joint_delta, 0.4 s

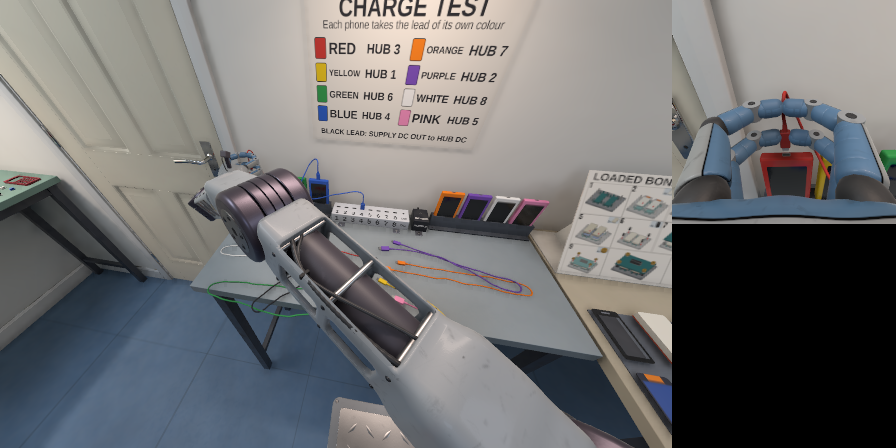R joints -54 72 49 68 -61 39, 964 614 1053, 100 -1 3, -1 -100 -2, 0, tips 19 -7 130, 18 6 131, -18 13 129, -18 -11 130. Torso joints 438. Base. Head 9 42. Camera 282 203 1415, 73 11 -67, 15 -99 0

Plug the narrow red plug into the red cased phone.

R502508493497501497500t500513490i500478483m500480488r500520486 B500500500 E500500
